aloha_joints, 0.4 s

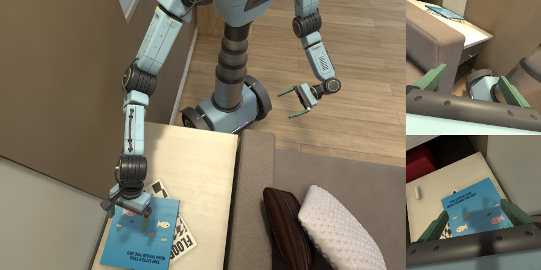R joints 3 46 20 70 20 -58 -146, 386 -744 755, 35 -53 -77, -83 -56 1, 110. L joints 15 12 -21 54 89 -90 71, 325 68 635, -30 -91 -29, -95 28 11, 110. Torso joints 244. Camera 585 -574 1505, -37 24 -90, 58 82 -2
[0.269, 0.204, -0.363, 0.941, 1.556, -1.576, 1.244, 1.00, 0.054, 0.795, 0.353, 1.224, 0.344, -1.017, -2.556, 1.00, 0.244]

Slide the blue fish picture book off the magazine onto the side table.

[0.260, 0.212, -0.365, 0.969, 1.561, -1.575, 1.262, 1.00, 0.049, 0.801, 0.354, 1.235, 0.350, -1.027, -2.552, 1.00, 0.202]
